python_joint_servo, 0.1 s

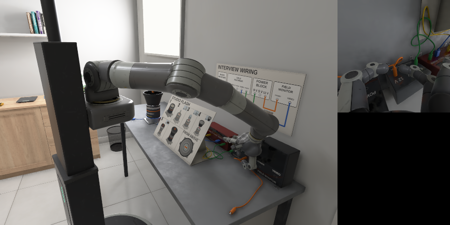R joints 78 83 54 72 -55 64 -116, 570 -382 49, 25 39 -89, 34 82 45, 24, tips 0 -25 158, 30 125 157, 0 23 160, -30 123 158. Torso joints 876. Base. Camera -236 -783 579, 61 72 -33, 77 -64 1
arm.servo_j([1.353, 1.453, 0.948, 1.249, -0.956, 1.109, -2.016])
arm.gripper.move(0.024)
arm.move_thumb(0.000, -0.025, 0.158)
arm.move_index(0.030, 0.125, 0.157)
arm.move_middle(0.000, 0.023, 0.160)
arm.move_ring(-0.030, 0.123, 0.158)
torso.move(0.876)
base.move(0.000, 0.000, 0.000)

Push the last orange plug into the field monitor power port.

arm.servo_j([1.442, 1.375, 0.920, 1.415, -0.939, 0.948, -1.786])
arm.gripper.move(0.023)
arm.move_thumb(0.000, -0.024, 0.157)
arm.move_ring(-0.030, 0.125, 0.156)
